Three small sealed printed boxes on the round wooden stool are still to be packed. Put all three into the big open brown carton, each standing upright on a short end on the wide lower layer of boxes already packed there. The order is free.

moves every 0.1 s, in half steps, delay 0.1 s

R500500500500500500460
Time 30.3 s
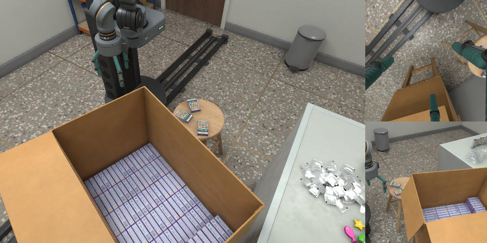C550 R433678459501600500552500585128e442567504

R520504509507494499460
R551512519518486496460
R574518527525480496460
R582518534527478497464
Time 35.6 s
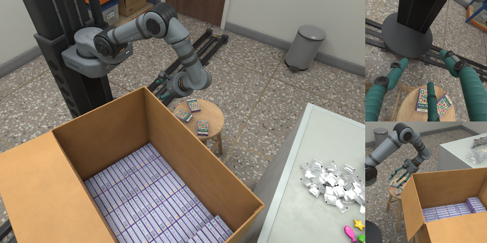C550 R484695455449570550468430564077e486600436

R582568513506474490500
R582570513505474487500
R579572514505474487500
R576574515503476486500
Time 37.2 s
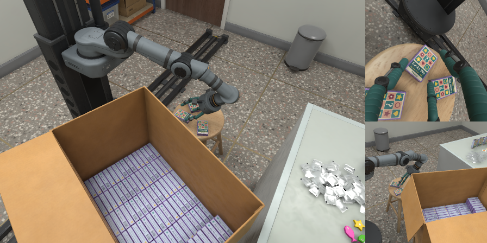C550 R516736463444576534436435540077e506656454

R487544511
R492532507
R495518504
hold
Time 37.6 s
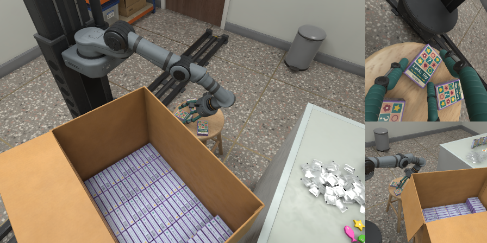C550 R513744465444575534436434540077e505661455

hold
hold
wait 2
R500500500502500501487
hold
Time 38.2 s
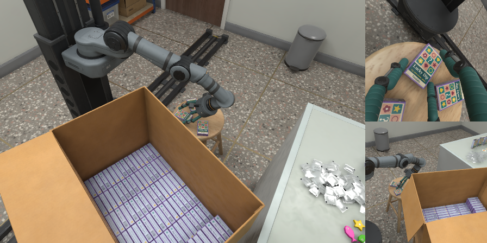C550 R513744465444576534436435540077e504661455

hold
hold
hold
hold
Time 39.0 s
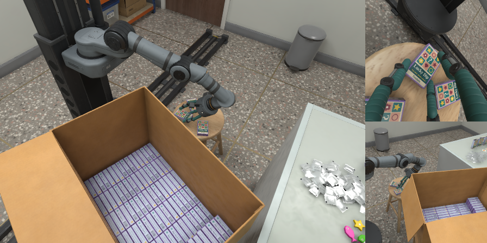C550 R514741465444575535436434539065e505659454

R500430500
R499464502
R497492501
hold
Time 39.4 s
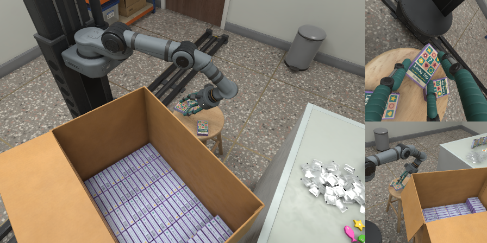C550 R514729465444576534436435539065e507642452

hold
hold
hold
R506462490497500496500
R509422475495502493500
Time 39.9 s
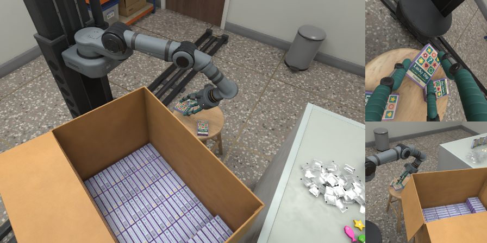C550 R513729465444575535436434539065e507642452

R513398459491504488500
R514396446488504484500
R515396435484504480500
R515400431483506477500
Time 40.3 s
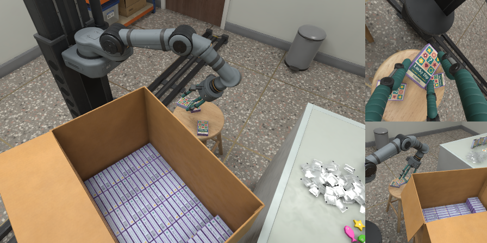C550 R516710457452582531431443545065e502620448

R516404426481506473500
R514406421480506471500
R513408418478506470500
R512408415478506470500
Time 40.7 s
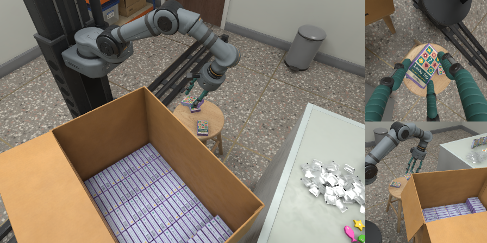C550 R520689441472594520424466555065e489598445

R512410417476504469500
R508410415474504468500e421444495
R506410414473506467500
R504410411473508467500
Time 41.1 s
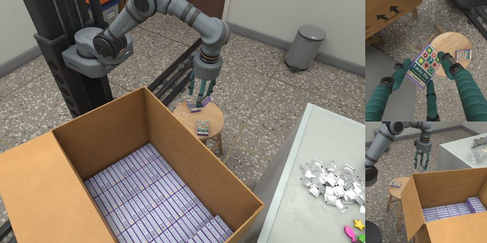C550 R522669422496600503421495561065e472583444

R503410412472506468500
R501410411472506468500
R496412409472506468500
R492414407471508470500
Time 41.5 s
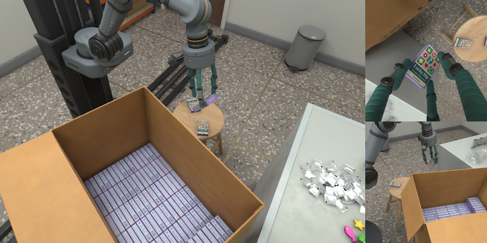C550 R523649403521596482427528563065e456575444

R488416406468508471500
R483420403467508473500
R474430399471508475500
R469442391471510477500
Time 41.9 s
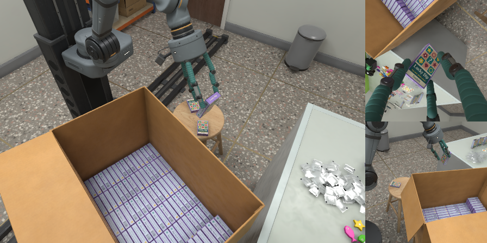C550 R521631382539583460440556557065e443570445

R462462387471510482500
R457488387474510485500
R457520392481510489500
R458550399488508493500
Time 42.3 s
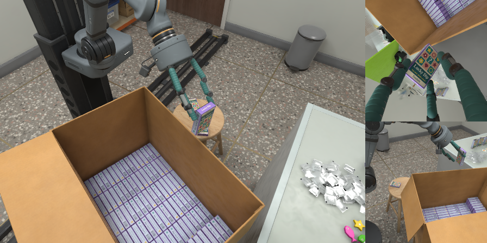C550 R513622358546567442453574548065e435570442

R464576412493506496500
R470594426497504498500
R477606442500502500500
R480614453
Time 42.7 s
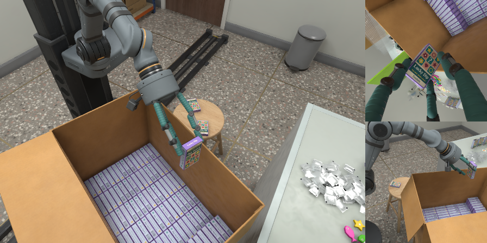C550 R505637339546561435458579545065e436574430

R483620461504500500500
R486624467507500499500
R489626474507500499500
R492626482505498498500
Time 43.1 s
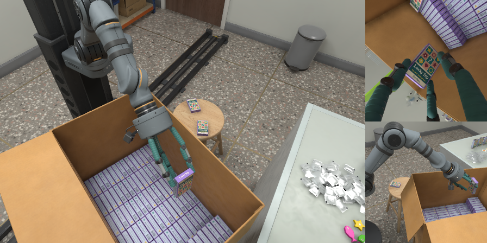C550 R501661329546562437459578547065e439582416

R497624489505498498500
R496618491505500498500
R500600496505498498500
R498578499
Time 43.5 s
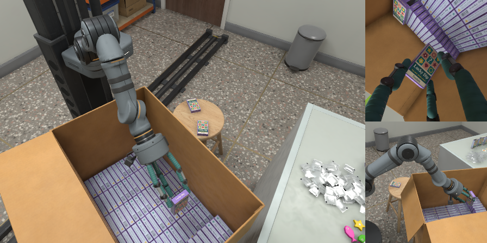C550 R500687325547564439459577549065e444596404

R497544501
hold
R501502503500500500500
hold
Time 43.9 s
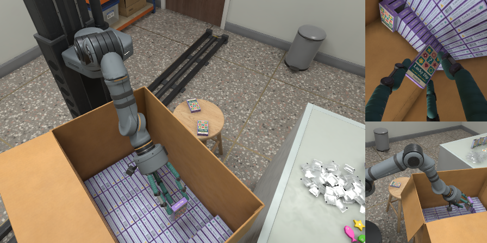C550 R500697325548564440459577550065e446602399

R500502500
hold
hold
R502542501
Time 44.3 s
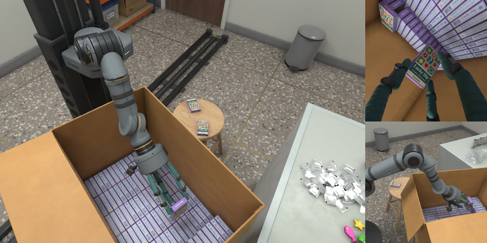C550 R500697325548564440459577550065e446602399

R502582501
R500596500
R498580499
R499562502500500500500
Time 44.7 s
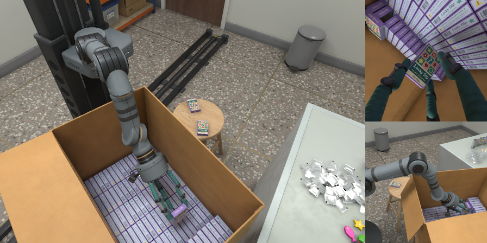C550 R500713325548565441459576550065e449612395

R501548503
R500532500
R498520499
R499510502
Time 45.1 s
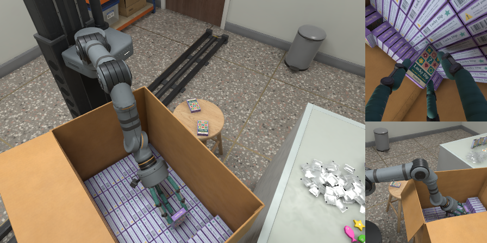C550 R500722325548564441459576550065e450622393

hold
R500502500
R500502500
R500502500502500501518
hold
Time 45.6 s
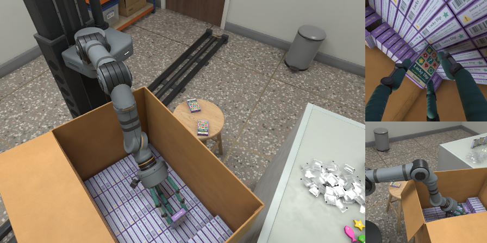C550 R500723325548564441460576550066e450623392

hold
hold
hold
hold
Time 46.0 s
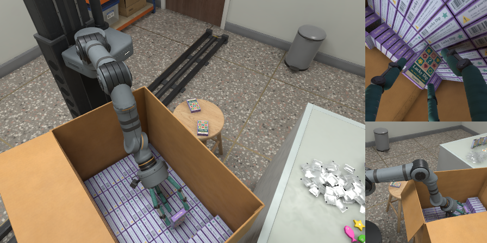C550 R500723325548565441459576551084e450623392

R500496500
R496476503
R494452506
R493428508
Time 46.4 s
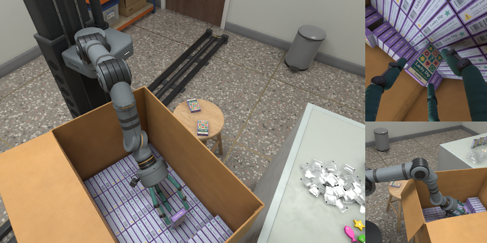C550 R500720326548565441459576551084e450621393

R493420508
R494448506
R498482503
hold
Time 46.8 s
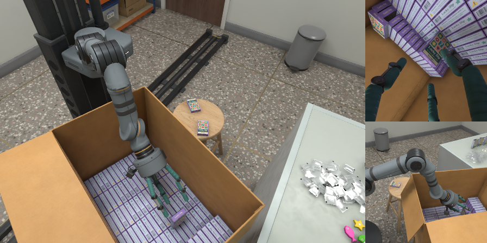C550 R498707327548565441459576551084e448608397

hold
R502460497498500503500
R501418494498500508500
R501390498498498512500
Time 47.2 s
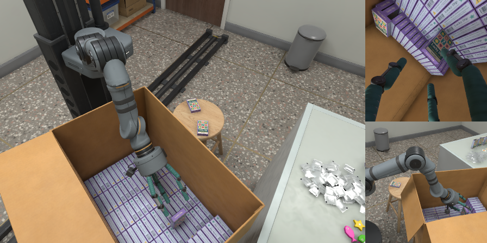C550 R499701326547565440458576550084e447606398

R499380502495496513500
R503376506492494514500
R503374511490492517500
R505376516488490518500
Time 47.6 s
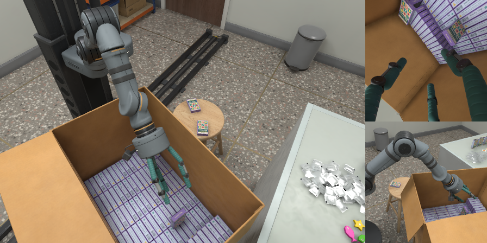C550 R499675327542567439449573545084e444589409

R508376523485490519500
R512378532484488521500
R520382543484486525500
R528394557485482528500
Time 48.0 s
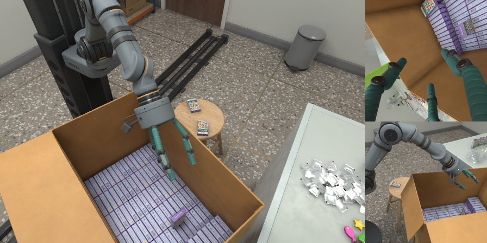C550 R501649334538566435435569532084e441578423

R541410571483478531500e517474573
R553432586484474537500e529480571
R562456598487474541500
R564482604488472542500
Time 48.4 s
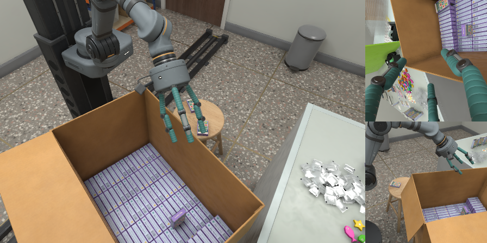C550 R510632350533567434416553512084e443572439

R564504607490472543500
R563526606494474544500
R559544604497476546500
R550562599497476546500
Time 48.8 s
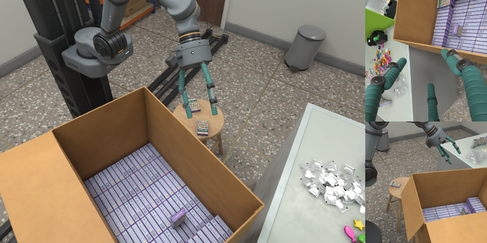C550 R522634373524572435403524491084e453571450

R543572597497478546500
R536578593497480546500
R532584591497480546500
R527586588497478546500
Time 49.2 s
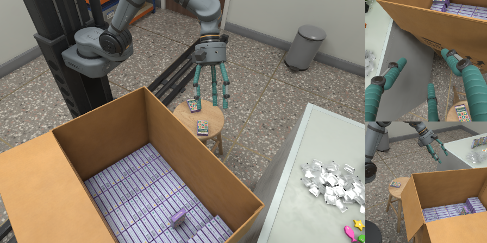C550 R531649393508576436404489475084e469576457

R523588586495478545500
R517590585494478544500
R515590584492478544500
R514592583490476543500
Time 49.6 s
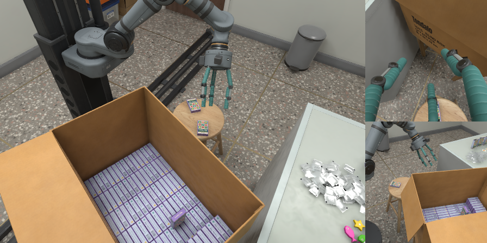C550 R535669412493573432419457461084e486585467

R512592582490474543500
R508594580488474542500
R507594579488474539500
R505596578486472538500
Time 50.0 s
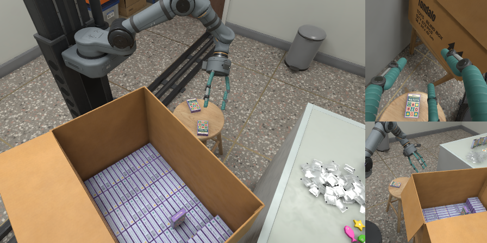C550 R537689430484563424445430454084e502601481

R502598574487470536500
R501602569489470533500
R499604564488470530500
R500606553487470527500
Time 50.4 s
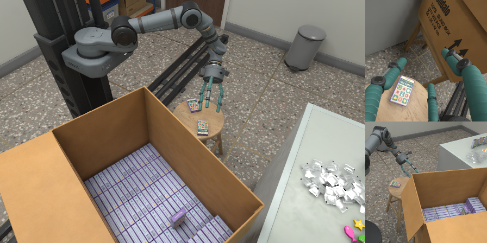C550 R537710445486550415476415453084e511624498

R498606540490474522500
R497594519495482513500
R497574505499488506500
R498542499501494503500
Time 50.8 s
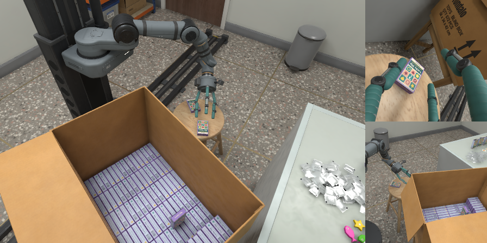C550 R537731452494542410497409458084e511649509

hold
hold
hold
R497520494
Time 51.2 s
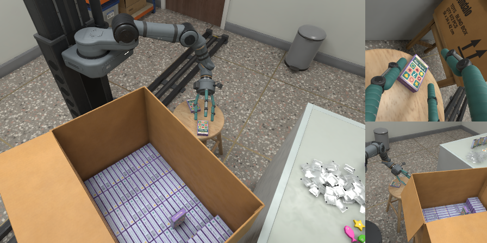C550 R537735452495542410498409458084e510654510

R495540488500502500500
R497544485
R500534488
R498518495
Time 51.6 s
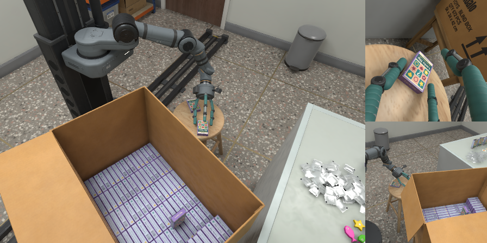C550 R536742450494542410498409458084e509661508

hold
R502500501
hold
R500500500501500498480
hold
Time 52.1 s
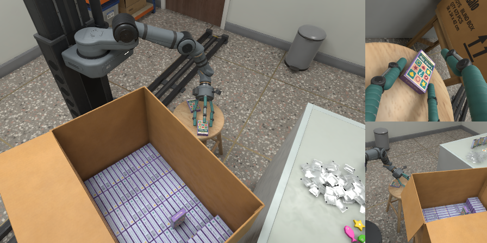C550 R536744449494542410498409458084e508663507

R500500500500500500500
hold
hold
hold
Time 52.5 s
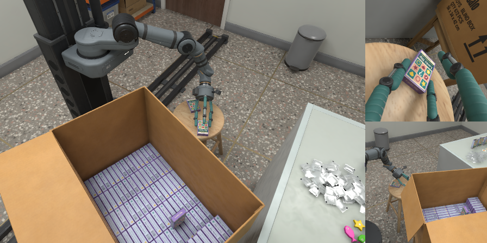C550 R536744449495543410497410457067e508663507

R500496500
R500480500
R500460500
R500436500
